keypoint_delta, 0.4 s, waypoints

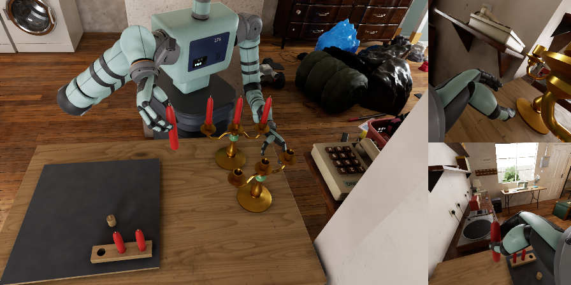R -66 399 452, 69 65 -34, -43 -2 -90, 12, tips 13 26 104, 17 50 105, 4 51 105. L 265 726 669, -40 29 -87, -91 1 42, 53, tips 13 -6 104, 18 -71 106, 3 -72 106. Base. Camera 790, 5 71 71, 100 -7 0

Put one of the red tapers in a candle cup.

R626532511505498562531499580t501509498i500494498m500496498 L500500500496500501504500498t500500500i500500500m500500500 B500500500
